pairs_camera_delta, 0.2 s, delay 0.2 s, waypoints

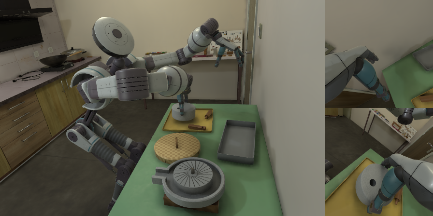R 131 0 1383, 10 90 42, 16 -44 89, 119, tips 23 -23 146, 30 139 148, 6 137 150. L 406 -268 1354, 10 90 42, -95 -4 31, 119, tips 22 14 152, 30 -130 154, 6 -130 154. Camera 678, -10 -90 -42

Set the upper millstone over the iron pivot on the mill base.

R: position x=-4 y=-23 z=-10 rotation rx=+0.2 ry=+0.1 rz=+0.3 thumb thumb_x=-1 thumb_y=+23 thumb_z=+6 index index_x=-1 index_y=-20 index_z=+6 middle middle_x=+0 middle_y=-9 middle_z=+2 | L: position x=-2 y=-1 z=+0 rotation rx=+0.0 ry=+0.3 rz=+0.0
